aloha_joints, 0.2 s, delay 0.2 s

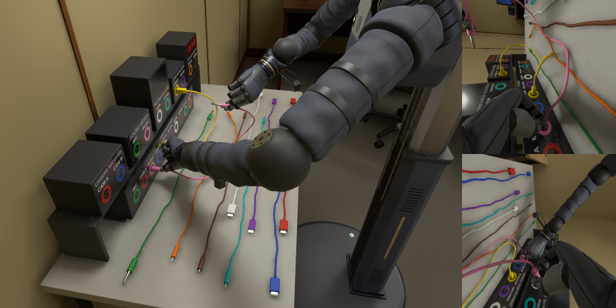R joints 26 36 -68 128 2 -52 -23, 430 -4 190, 79 0 -62, 0 100 0, 3, tips 13 34 124, 16 58 126, 7 45 64, -10 43 57, -21 42 52. L joints 52 44 -92 84 3 -2 0, 589 145 58, 75 -2 -66, 1 100 -1, 0, tips 17 -39 124, 17 -50 125, 7 -43 70, -10 -41 62, -22 -40 56. Torso joints 799. Base. Camera 265 830 673, 15 -77 -61, -98 -19 0
[0.900, 0.761, -1.612, 1.465, 0.050, -0.042, -0.008, 0.00, 0.017, -0.039, 0.124, 0.017, -0.050, 0.125, 0.007, -0.043, 0.070, -0.010, -0.041, 0.062, -0.022, -0.040, 0.056, 0.462, 0.628, -1.180, 2.242, 0.038, -0.900, -0.398, 0.03, 0.013, 0.034, 0.124, 0.016, 0.058, 0.126, 0.007, 0.045, 0.064, -0.010, 0.043, 0.057, -0.021, 0.042, 0.052, 0.799, 0.000, 0.000, 0.000]

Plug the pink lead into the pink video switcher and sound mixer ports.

[0.900, 0.824, -1.606, 1.590, 0.047, -0.107, -0.010, 0.14, 0.015, -0.027, 0.124, 0.015, -0.067, 0.125, 0.007, -0.043, 0.074, -0.010, -0.039, 0.065, -0.022, -0.040, 0.059, 0.461, 0.627, -1.180, 2.243, 0.037, -0.902, -0.397, 0.00, 0.015, 0.042, 0.121, 0.017, 0.049, 0.123, 0.007, 0.045, 0.064, -0.010, 0.043, 0.057, -0.021, 0.042, 0.052, 0.800, 0.000, 0.000, 0.000]
